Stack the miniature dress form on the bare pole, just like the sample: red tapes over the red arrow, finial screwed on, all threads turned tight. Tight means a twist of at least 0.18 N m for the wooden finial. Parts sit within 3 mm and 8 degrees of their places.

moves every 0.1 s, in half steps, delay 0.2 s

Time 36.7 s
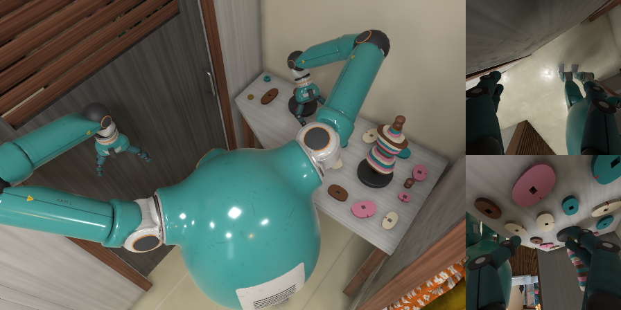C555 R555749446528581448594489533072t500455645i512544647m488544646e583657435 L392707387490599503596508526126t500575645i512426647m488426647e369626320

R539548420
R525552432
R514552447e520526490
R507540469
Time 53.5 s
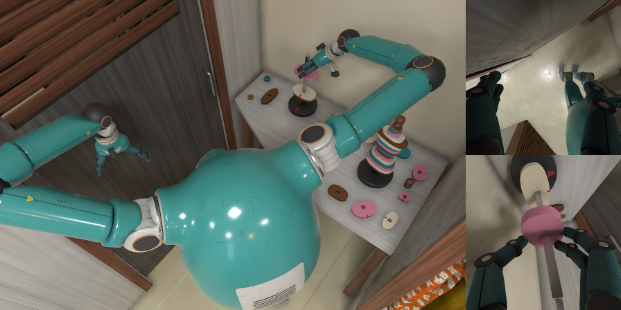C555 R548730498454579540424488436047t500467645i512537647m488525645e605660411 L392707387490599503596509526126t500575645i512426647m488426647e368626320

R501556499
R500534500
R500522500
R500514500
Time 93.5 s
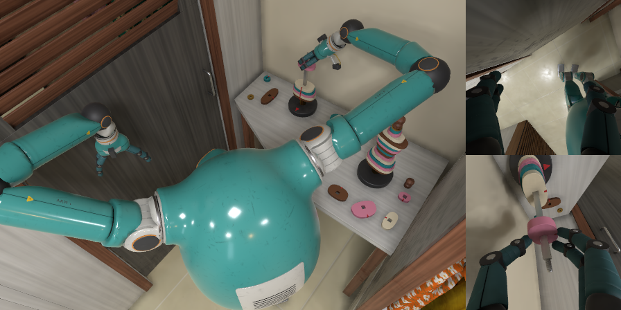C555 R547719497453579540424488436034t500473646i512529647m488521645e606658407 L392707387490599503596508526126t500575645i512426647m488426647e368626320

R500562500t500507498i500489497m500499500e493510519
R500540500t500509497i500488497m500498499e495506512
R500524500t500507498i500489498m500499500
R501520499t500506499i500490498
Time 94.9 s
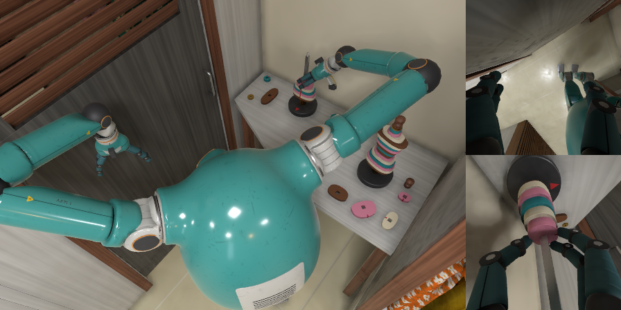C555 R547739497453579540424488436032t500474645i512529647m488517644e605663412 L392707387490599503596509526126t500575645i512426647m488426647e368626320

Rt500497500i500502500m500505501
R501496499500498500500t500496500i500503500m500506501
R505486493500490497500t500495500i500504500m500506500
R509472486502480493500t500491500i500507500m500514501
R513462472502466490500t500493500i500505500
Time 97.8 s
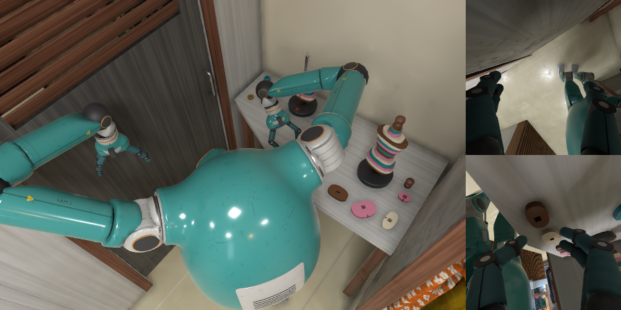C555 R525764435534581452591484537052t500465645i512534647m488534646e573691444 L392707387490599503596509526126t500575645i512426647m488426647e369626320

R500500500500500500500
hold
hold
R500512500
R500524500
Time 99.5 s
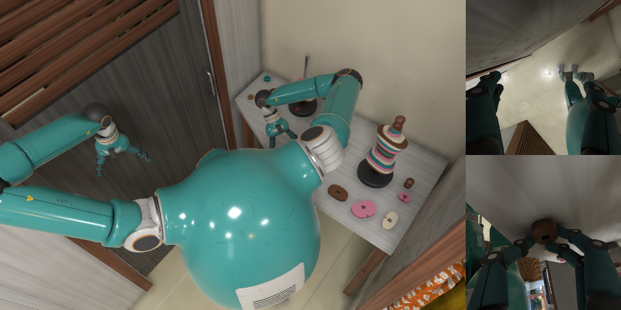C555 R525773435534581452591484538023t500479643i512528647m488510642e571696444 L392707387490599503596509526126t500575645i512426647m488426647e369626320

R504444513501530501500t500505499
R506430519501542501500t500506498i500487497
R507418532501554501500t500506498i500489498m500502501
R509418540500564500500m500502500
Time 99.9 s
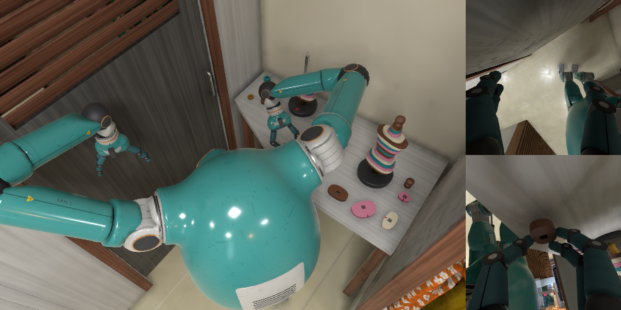C555 R525762437523581447597485518028t500477645i512527647m488516644e577688442 L392707387490599503596508526126t500575645i512426647m488426647e368626320

R513422547500568500500i500489497
R516426548499568501500t500506498i500490497
R518430548500570503500
R523432547501572501500
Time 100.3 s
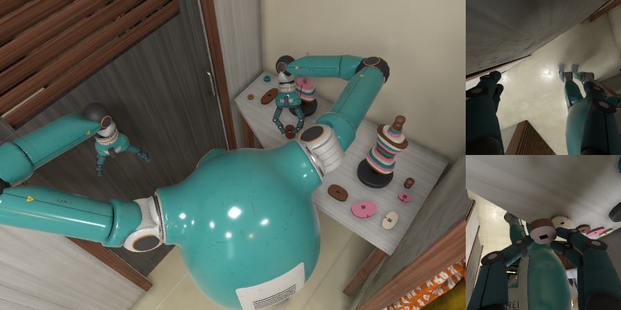C555 R527745446494582442594486470029t500476645i512526647m488518645e588678435 L392707387490599503596508526126t500575645i512426647m488426647e368626320

R526434544500572500500t500507498i500489497
R527436543499572501500t500508498m500499500
R527436540499572501500t500509498i500488497m500498500
R529434536500572500500
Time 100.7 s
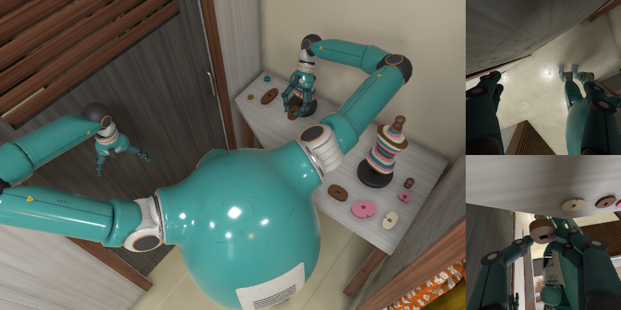C555 R532730456465581454566487426029t500476645i512526647m488518645e597669425 L392707387490599503596508526126t500575645i512426647m488426647e368626320

R527432530500570500500
R524428527500572503500
R523426525500572503500t500507498m500501501
R522428528499572501500t500506498i500489497
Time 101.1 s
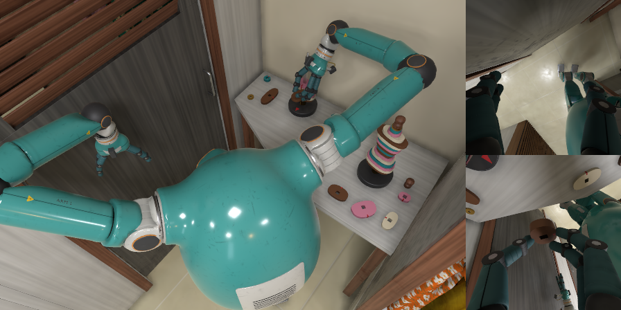C555 R537715464445581479519487403028t500477645i512527647m488516644e605659411 L392707387490599503596508526126t500575645i512426647m488426647e368626320

R520434541499570501500
R521442556499570501500i500490498m500501500
R520454571499568501500t500506498
R521462581500566500500
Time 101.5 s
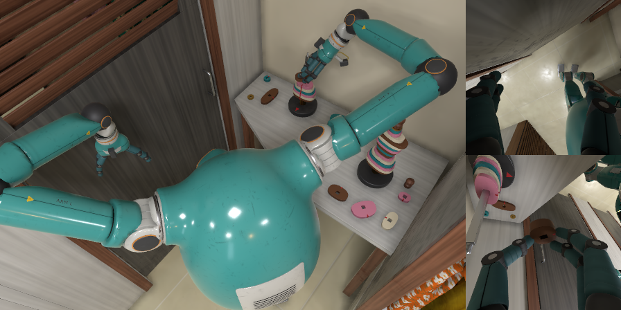C555 R541701473441580509467486406029t500476645i512526647m488518645e608653400 L392707387490599503596508526126t500575645i512426647m488426647e368626320

R521466586500562500500i500489497
R519468585501556501500t500507498
R515480562501538501500t500509497i500487496m500498499
R507492534500520500500t500511497i500486497m500496499
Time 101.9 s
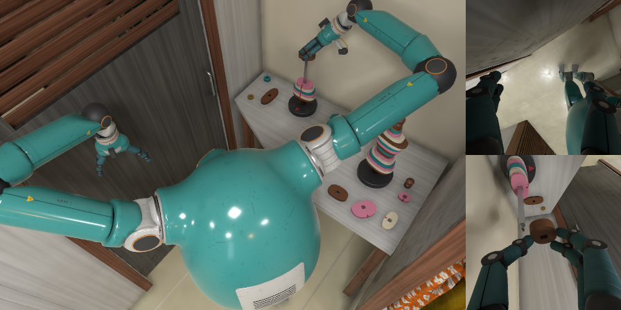C555 R546693491450579534430485430029t500476645i512526647m488518645e607654404 L392707387490599503596509526126t500575645i512426647m488426647e368626320

R504498513500510500500t500509497i500487497m500498499
R501500504t500506498i500489497m500501500
hold
Rt500505499i500489497
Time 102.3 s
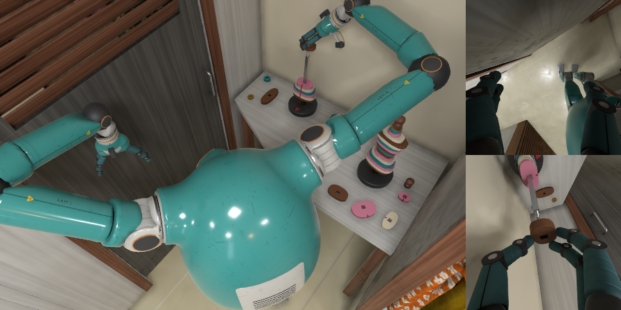C555 R547692496453579539423485438027t500477645i512527647m488516644e606655406 L392707387490599503596509526126t500575645i512426647m488426647e368626320

Rt500506498
Rt500508498i500489497
hold
Rm500499500
R500502500
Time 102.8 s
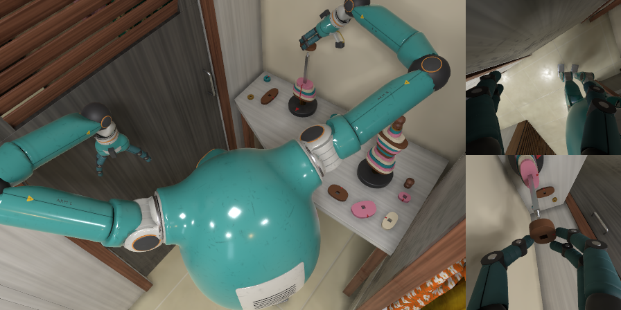C555 R547692496453579539423485438028t500476645i512526647m488517645e606655406 L392707387490599503596509526126t500575645i512426647m488426647e368626320

R500510500501502499500
R501520499
R503528500501502499500
R501532501
R500528500500502500500
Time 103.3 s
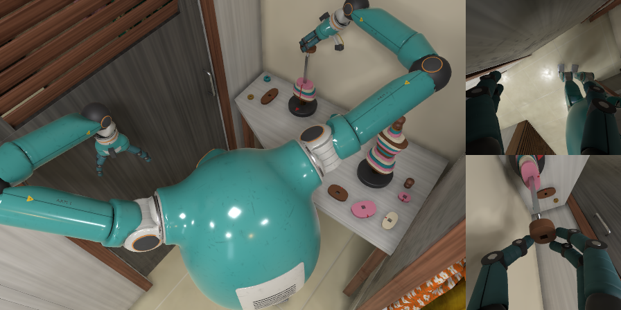C555 R547696496454579540422486438028t500476645i512526647m488517644e606655405 L392707387490599503596508526126t500575645i512426647m488426647e368626320

R500522500
R500518500
R500518500t500507498m500501500
R500518500
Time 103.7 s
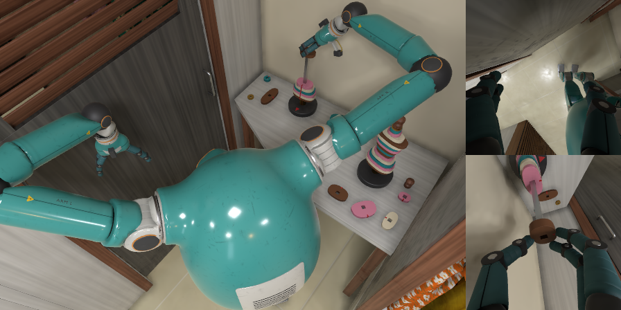C555 R547701497454579541422486439028t500476645i512526647m488517644e606655405 L392707387490599503596509526126t500575645i512426647m488426647e368626320

R500520500
R500528500
R500540500
R500562500
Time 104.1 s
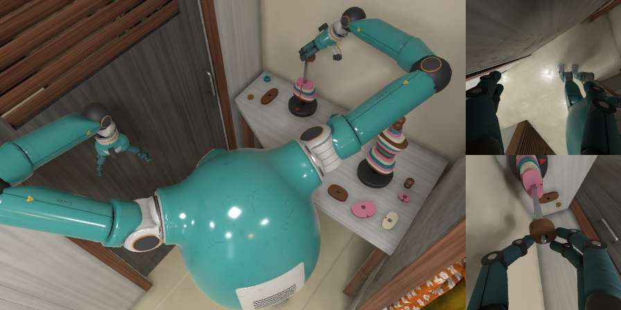C555 R547706497454579541422486439028t500476645i512526647m488517645e606656405 L392707387490599503596508526126t500575645i512426647m488426647e368626320

R500578500
R500592500
R500594500
R500576500
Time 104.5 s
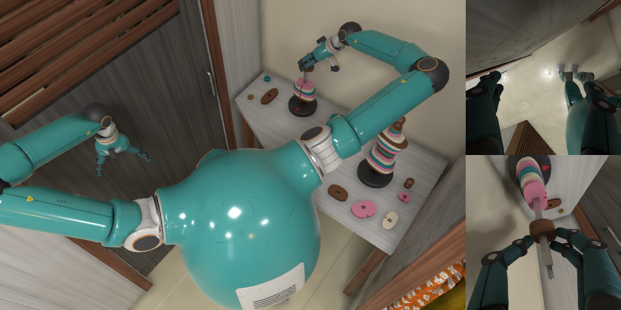C555 R547721497454579541422486439028t500476645i512526647m488518645e606659408 L392707387490599503596509526126t500575645i512426647m488426647e368626320

R500550500t500509498i500488497m500499500e497506511
R500530500t500508498i500489497e497504508
R500516500e500504503
R501514499i500488497
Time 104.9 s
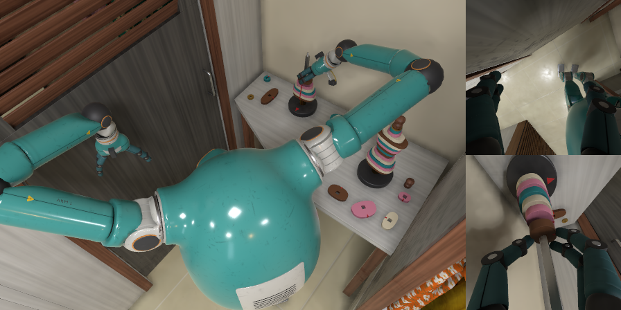C555 R547734497454579541422486439028t500476645i512526647m488517645e606661410 L392707387490599503596509526126t500575645i512426647m488426647e368626320

R500506500t500507498i500489497m500501500
hold
hold
R500500500t500503499i500495499
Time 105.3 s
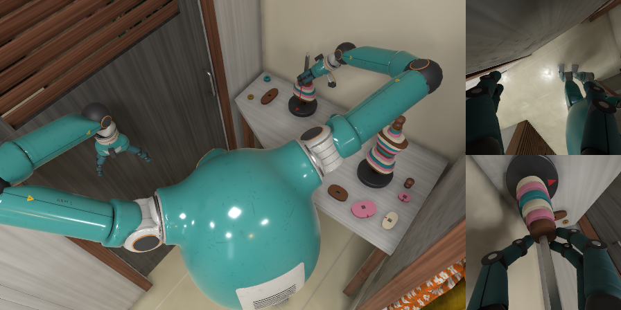C555 R547735497454579541422486439029t500476645i512527647m488518645e606662411 L392707387490599503596509526126t500575645i512426647m488426647e369626320

Rt500501500i500499500m500499500
R500498500t500499500i500501500m500501500
R500496500500498500500
R504488496500490494500t500498500i500502500m500502500
R511476488502478487500t500497500i500503500m500503500
R517468477503466479500t500489499i500511499m500514501
R523468466503454473500t500490500i500507500m500515502
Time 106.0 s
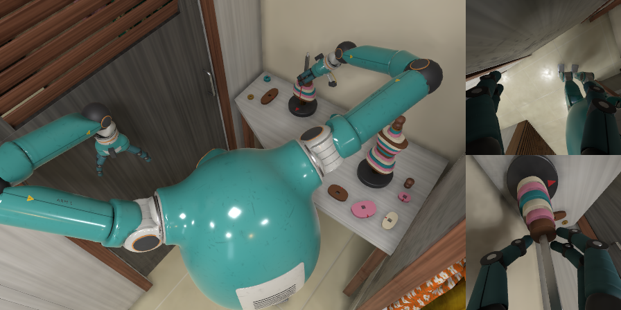C555 R548734496455580539425489435032t500474646i512529647m488519645e606661410 L392707387490599503596509526126t500575645i512426647m488426647e369626320

R527482458502444472500i500504500
R528500451499436469500m500507501
R528514451499430469500
R530520455497428470500m500502500
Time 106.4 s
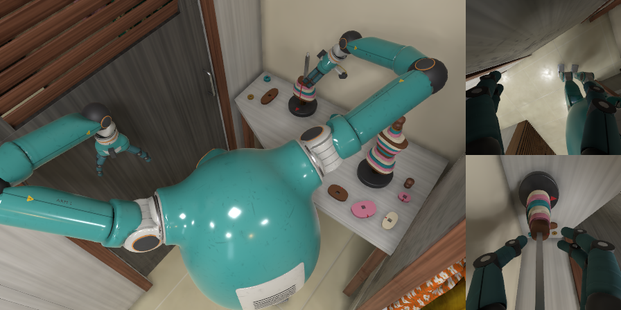C555 R553729488460588525452503412053t500464646i512536647m488533646e607658407 L392707387490599503596508526126t500575645i512426647m488426647e369626320

R529524461494426473500
R528526465491426475500
R526528469489426478500
R526530469488426481500
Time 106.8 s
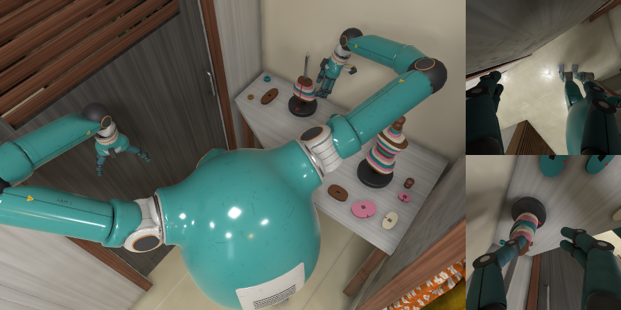C555 R560734478472596504505506400054t500464646i512535647m488535647e606660410 L392707387490599503596509526126t500575645i512426647m488426647e369626320

R525530467487424482500
R525530467484424485500e489514523
R520530466482424486500
R516526464481426490500
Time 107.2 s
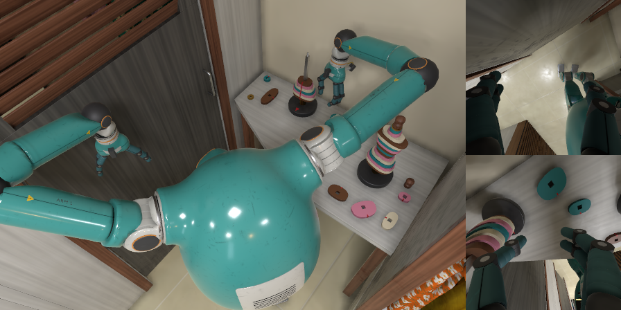C555 R566740471490598485557493418054t500464646i512535647m488535646e604664415 L392707387490599503596509526126t500575645i512426647m488426647e369626320

R515528457478426493500
R514528455476426494500
R513530454475426496500
R514532453473428497500
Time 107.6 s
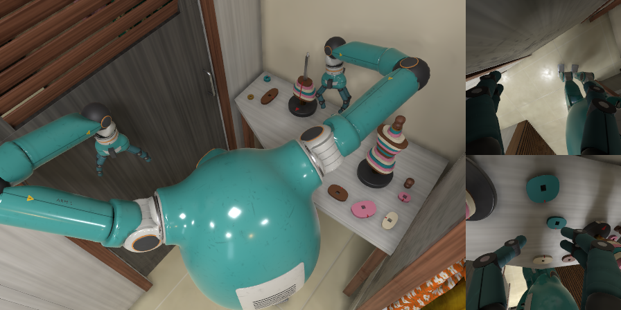C555 R570746462510595470590479462054t500464646i512535647m488535646e602668419 L392707387490599503596509526126t500575645i512426647m488426647e369626320

R517538453470428500500
R518542454469430501500
R518546460470440503500
R515546468474450504500
